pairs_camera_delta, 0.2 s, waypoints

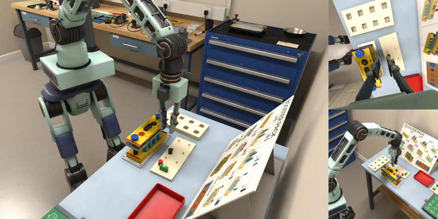R 13 55 847, -3 82 57, 84 33 -43, 24. Base. Camera 1488, 3 -83 -56

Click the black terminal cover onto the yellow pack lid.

position x=+10 y=+40 z=+1 rotation rx=-0.2 ry=-8.6 rz=-6.0
